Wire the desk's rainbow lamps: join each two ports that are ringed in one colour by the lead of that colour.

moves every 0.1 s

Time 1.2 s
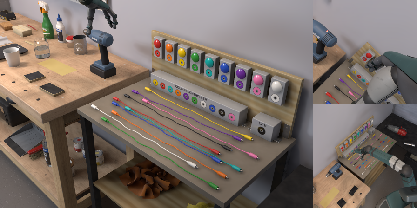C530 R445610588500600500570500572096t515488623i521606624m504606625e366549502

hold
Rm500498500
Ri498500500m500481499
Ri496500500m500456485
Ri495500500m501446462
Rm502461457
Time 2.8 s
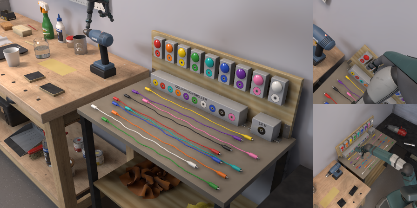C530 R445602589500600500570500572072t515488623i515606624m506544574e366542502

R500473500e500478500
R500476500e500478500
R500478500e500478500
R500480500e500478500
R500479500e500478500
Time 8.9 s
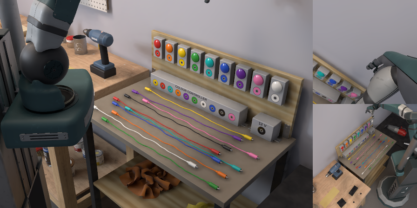C530 R551569552500600500577500564072t515488623i515606624m506544574e463509474

B517501579
B516501574
B514501567
B513501559
R500500499 B511501548
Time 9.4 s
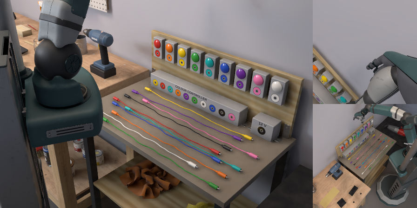C530 R528569584500600500558500581072t515488623i515606624m506544574e463509486

R501500499 B509501537
B505500524
B502500511
R500499499
hold
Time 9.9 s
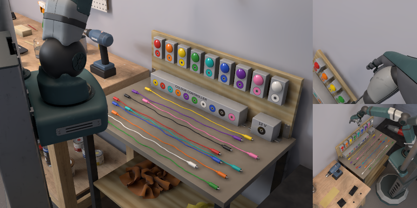C530 R520569592500600500552500586072t515488623i515606624m506544574e462509490

hold
hold
hold
R494515502501501501500t500503501i500497501
R489531504502502502500t500512501i500489501
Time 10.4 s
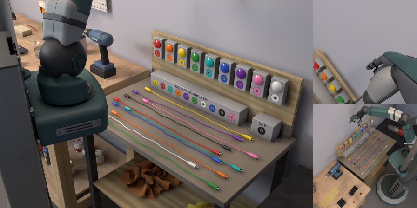C530 R520571592500600500552500585071t515488623i515605624m506544574e462509490

R484547507503502503500i500489501
R481554509504503504500t500511500i500487496
R478558509504503504500t500509495i500487488
R478558509504503504500t500511489i500486483
R478558509504503504500t501512483i501490487
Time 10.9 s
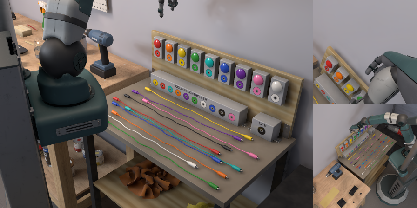C530 R510598596493600506556498583039t515508620i516580613m506544574e462511495

R478558509504503505500t501510487i501490494
R478558509504503505500t501512493i501490499
R478558509504503505500t500510497i501489500
R479558509504503505500t501511499i501495500
R479558509504503505500i501496500
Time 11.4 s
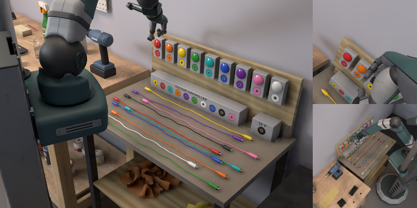C530 R498628601486598513561498579014t517525606i517566608m506544574e465520508

R478558509504503505500i500499500
R478558509504503505500t500498499i501493498m500500499
R478558509504503505500t500498500i500499500m500499500
R479558509504503505500t500502499i501496499m500500499
R479558509504503505500t501512496i502491496m500500497
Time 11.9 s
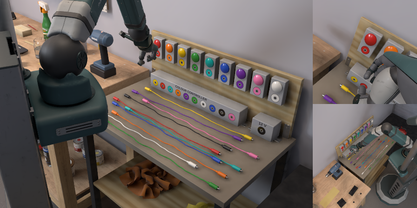C530 R487658606478595520565499576009t518528606i518562607m506543574e466537524

R479558508504502505500t500502500i500499500m500501500
R482555508503502504500i499505502m500500502
R486551506502501503500m500500502
R491543505i499504501
R495534503501500501500
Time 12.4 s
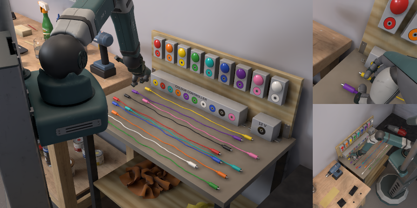C530 R479685610473593524567500574007t518531606i518563608m506544574e465559535

R499519501
R500507500
hold
hold
R500506499
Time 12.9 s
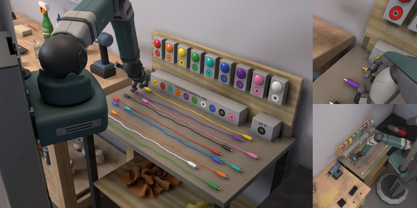C530 R478690610472593525568500574008t517531606i518564608m506544574e465564536

R500513499
R500517499
R500515500
R500510500
hold
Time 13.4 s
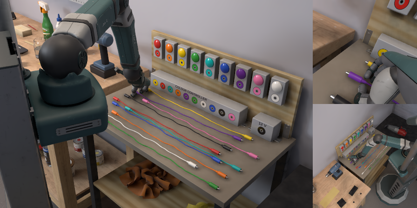C530 R478697610472593525568500574008t517531606i518564608m506544574e465570538

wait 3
R500501500
hold
hold
Rt500505500i500495500
hold
Ri501495500
Ri501495500
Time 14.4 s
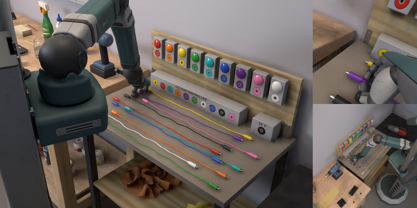C530 R478697610472593525568500574001t518535606i518559608m506543574e465570538

R500501499i501495500
Rt500497500i500495500
Ri500498500
R500501500t500502499i500498499m500500499
Rt500508497i501495496m500500497
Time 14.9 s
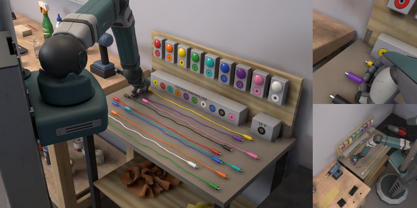C530 R478697610472593525568500574000t518534606i519554607m506543574e465570538

Rt501510496i502492495m500500497
R500496499i501493497m500500497
R499488498t500504499i500496499m500500497
R498482498t500503499i499497499m500500497
R497481498t501504499m500500497
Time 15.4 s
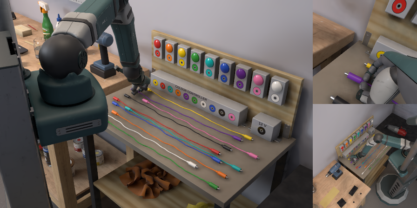C530 R478694610472593525568500574000t517536606i519553607m506544569e465566537

R497484498i501496498m500500497
Rm500500497
hold
Rm500501497
hold
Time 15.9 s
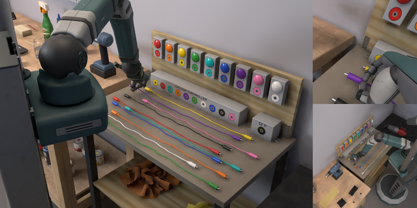C530 R477690609472593525567500574000t518536606i519553608m506544564e465562536

R500491500500503503500
R501476499499509508500
R502462498498516514500
R504455495496521518500
R509460491496524519500t500505498i500495498
